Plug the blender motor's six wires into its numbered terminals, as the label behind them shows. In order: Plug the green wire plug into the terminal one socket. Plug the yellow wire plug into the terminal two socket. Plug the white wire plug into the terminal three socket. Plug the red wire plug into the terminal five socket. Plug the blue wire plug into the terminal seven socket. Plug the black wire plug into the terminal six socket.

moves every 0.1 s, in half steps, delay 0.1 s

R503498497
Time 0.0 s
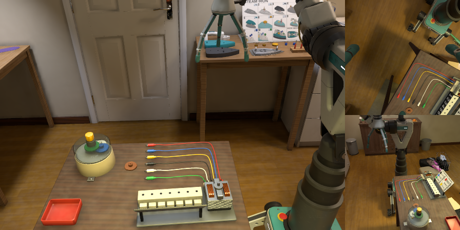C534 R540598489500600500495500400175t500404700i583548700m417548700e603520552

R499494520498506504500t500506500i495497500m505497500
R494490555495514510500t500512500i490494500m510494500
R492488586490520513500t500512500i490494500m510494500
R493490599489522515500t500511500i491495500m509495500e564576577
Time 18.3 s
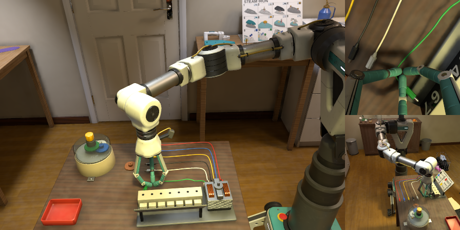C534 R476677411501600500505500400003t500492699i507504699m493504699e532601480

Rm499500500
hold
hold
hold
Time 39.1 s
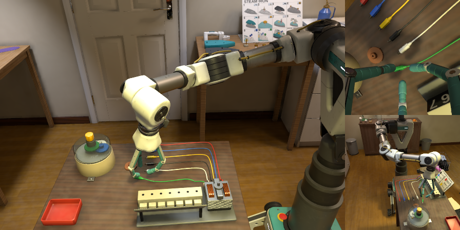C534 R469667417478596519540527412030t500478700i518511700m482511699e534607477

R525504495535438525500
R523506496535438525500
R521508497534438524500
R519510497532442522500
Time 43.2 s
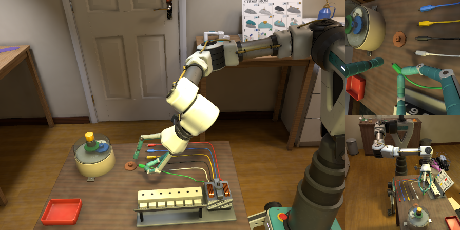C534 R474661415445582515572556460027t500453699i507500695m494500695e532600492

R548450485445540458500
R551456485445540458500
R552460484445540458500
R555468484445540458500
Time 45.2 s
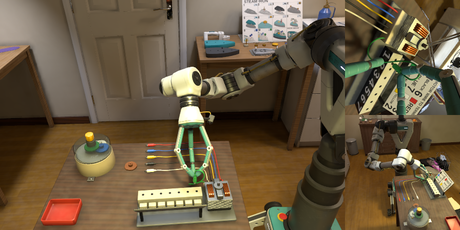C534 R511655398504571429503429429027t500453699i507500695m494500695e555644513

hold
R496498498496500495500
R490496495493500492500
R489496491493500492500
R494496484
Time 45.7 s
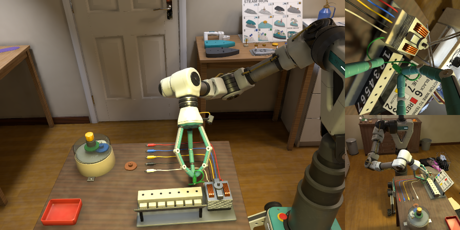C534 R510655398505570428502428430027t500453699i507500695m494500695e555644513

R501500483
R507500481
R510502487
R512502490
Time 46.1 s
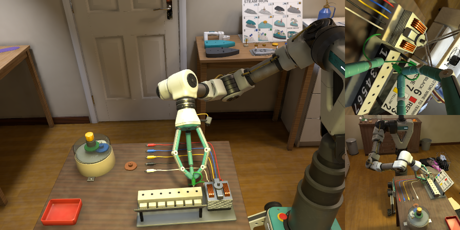C534 R510655395506568427501427432027t500453699i507500695m494500695e555644511

R509502495
hold
R503500497
hold
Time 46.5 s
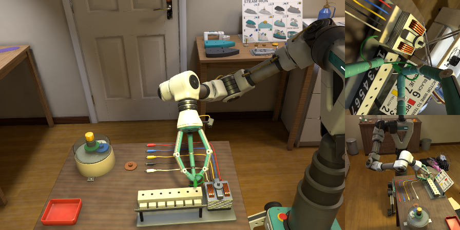C534 R511655394506568427501427432027t500453699i507500695m494500695e555645510

hold
R505502496
R506506495
R506508495
R503510495
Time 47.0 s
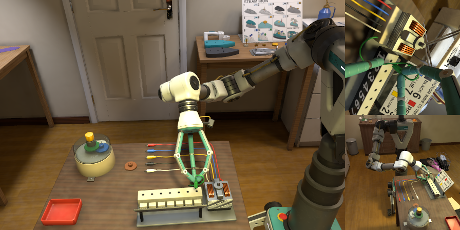C534 R511656394506568427501427432027t500453699i507500695m494500695e555645510

R503512497
R503514497
R503514500
R503514500
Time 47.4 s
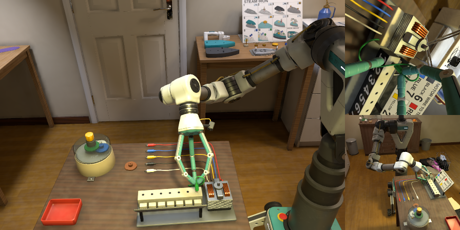C534 R512658394506568427501427432028t500453699i507502696m494502695e556647510

R501518502
R501522502
R503526503
R503530503
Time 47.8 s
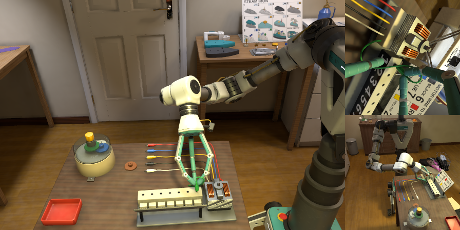C534 R512659394506568426501426432031t500453699i507507696m493506696e557647511

R504528502i488491495m513492494
Ri488491495m513491494
hold
Ri489491496m513490495
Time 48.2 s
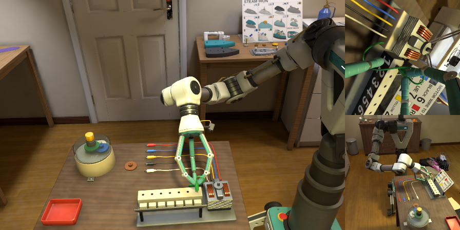C534 R512660395506567426501426433034t500453699i507510696m493510695e558648512

R502522496
hold
R502526496
R503532497
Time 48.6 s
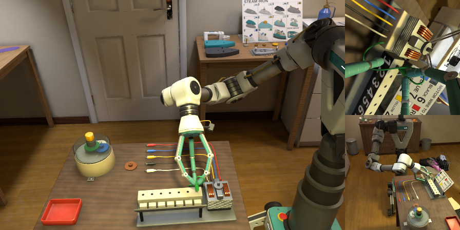C534 R512660395506567426501426433035t500453699i507511696m493510695e558648512

hold
hold
hold
hold
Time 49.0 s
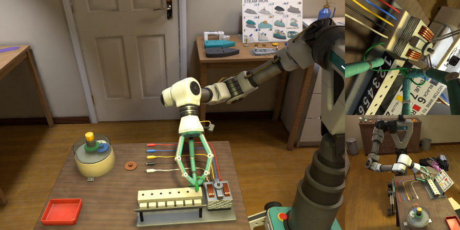C534 R512661395506566425501425434038t500453699i507513696m494513695e559648512

R503524495
R503518492
R502512490
R504506489
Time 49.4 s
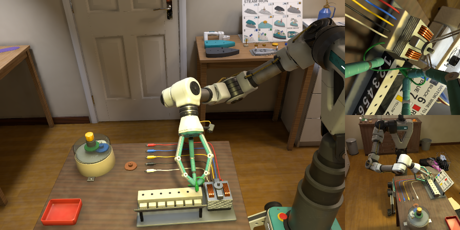C534 R512661395506567426501425433038t500453699i507513696m493512695e558648512

R502500490
R503496492
R503494492
R505492493
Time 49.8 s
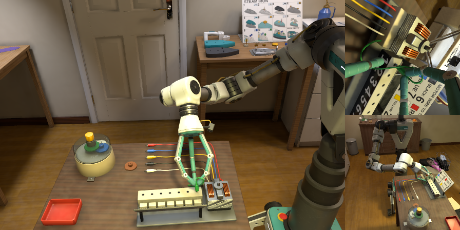C534 R512659394506568427501426432031t500453699i507507695m494506695e557647511

R503490495i489494496m512494495
R502490496i490495497m511495496
R502488499m511495496
R500488500i491497497m510496496
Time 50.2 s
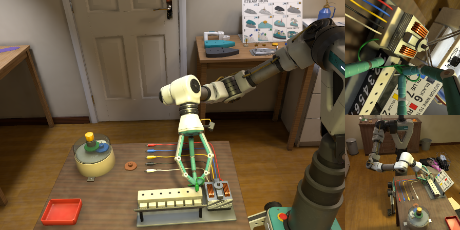C534 R512658393506568427501427432028t500453699i508502696m494502695e556646510

R501490502i491497497
R501492502i491497497m509497497
R501496502
hold
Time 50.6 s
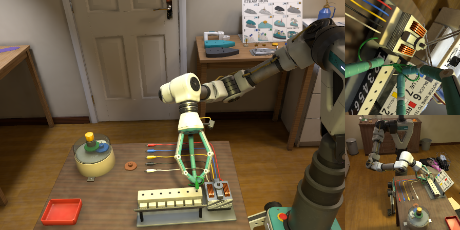C534 R512657394506568427501427432027t500453699i508501696m495499695e556646510

hold
hold
R505498496502500509500
R506498495503500516500
R506498495503500516500
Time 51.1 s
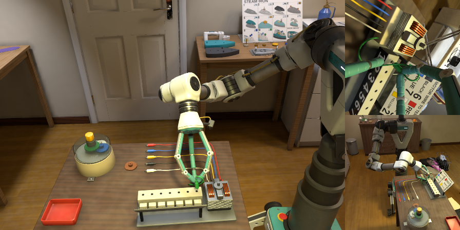C534 R511657394506568427501427431027t500453699i508500696m495499695e556645511

R505502496
R502504496
R502504496
R503504497
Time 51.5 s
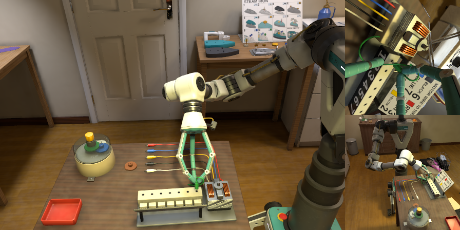C534 R512657393501570428506428431027t500453699i508500696m495499695e556645512

R502506499
R502506499
R502506499
hold
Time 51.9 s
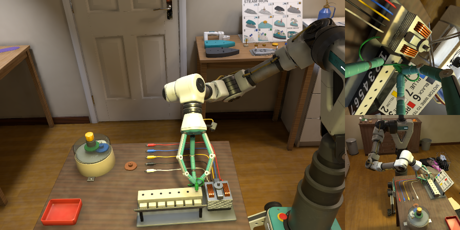C534 R512658393501569428506428431027t500453699i508500696m495499695e556646512

hold
hold
R502506499
R503510500
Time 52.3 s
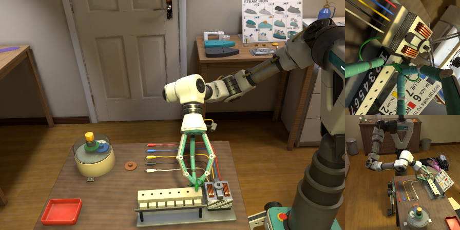C534 R512658393501569428506428431027t500453699i507501696m495500695e556646512

R504516502
R504520502
Ri491494496m510494496
Ri491492496m510491495
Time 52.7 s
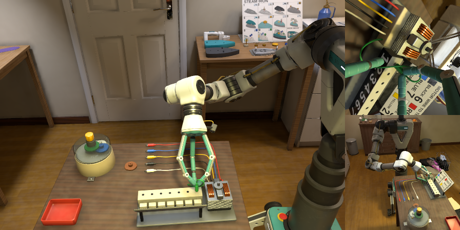C534 R512660394501569428506428431028t500453699i507504696m494503695e557647512

Ri491490496m511489495
hold
hold
R502518499m511491495
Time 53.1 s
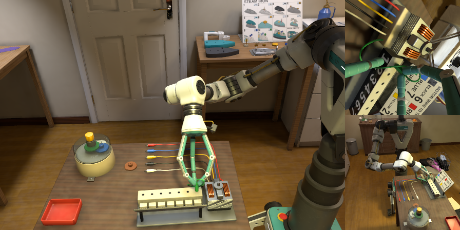C534 R512660394501569427506428431028t500453699i508501696m494501695e558647512

R503524500
R504526499
hold
hold
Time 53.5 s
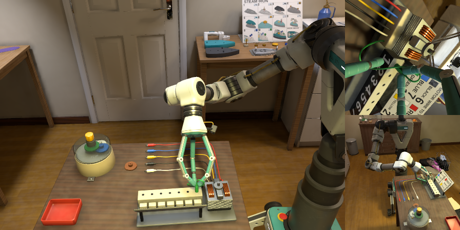C534 R512661394501569427507427432028t500453699i508502696m493501695e558648513

hold
R502506496t500506500i505505503m493507504
R499496496t500511500
R499486498t500512500m494506504
R498474507t500512500
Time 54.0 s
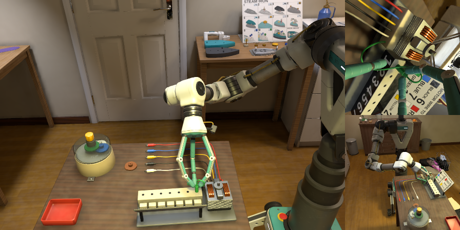C534 R512661394501569428506428431031t500462699i512506699m488507699e558647513

R496464530501500502500t500512500
R491458550504498505500t500512500
R481456564515486514500t500511500
R473462570526474528500t500511496i483491494m517490493
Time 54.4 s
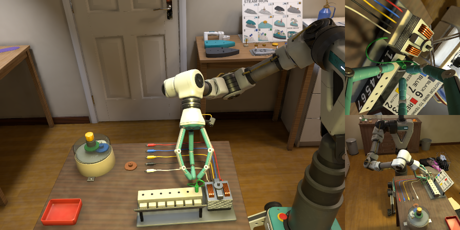C534 R510655399500570429508429430022t500477699i512507699m487508700e557645515

R471470564538464538500t500501500i503502500m498501500
R473480558543458544500t500500501
R476488552546456545500
R475494551548456546500
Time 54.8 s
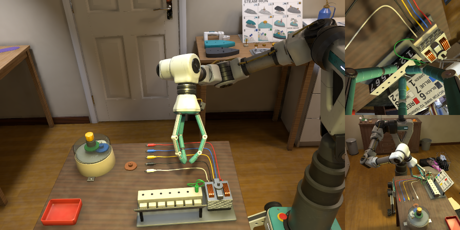C534 R505652412496583445537450422020t500482699i513507699m487508699e550633519

R475498551548456546500
R472502550546456547500
R474508549546456547500
R474512549546456547500
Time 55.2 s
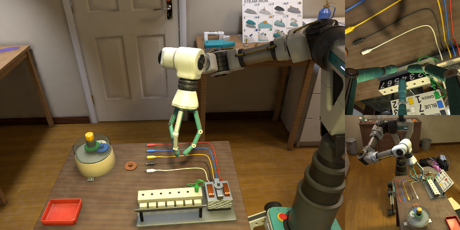C534 R498653423481593469569490429022t500482700i515509699m485509699e544619522

R475516548548456546500
R475518545548456546500
R476522542545456546500
R479526540543458544500
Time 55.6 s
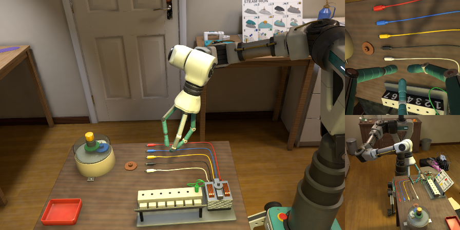C534 R493656432463592485582524448022t500482700i515509699m485509699e543614524

R480528535542460543500
R482528531540464540500
R485526526536466535500
R487528525530470532500
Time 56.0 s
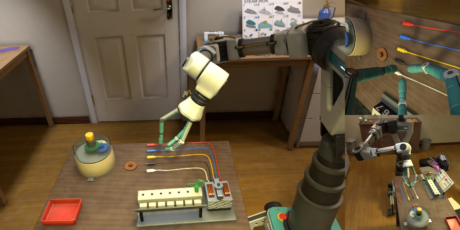C534 R488660439443582495581554477022t500482700i515509699m485509699e544610529

R489530520526474528500
R486534520522478523500
R486534515516486515500
R486536512509492511500
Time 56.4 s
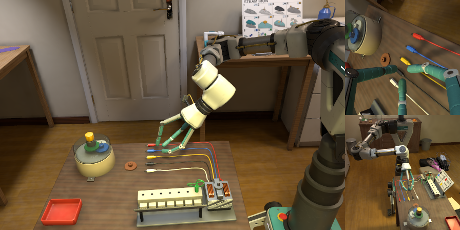C534 R484665443431573498573569499022t500482700i515509699m485509699e547610533

R491528505504496505500
R494520502
hold
hold
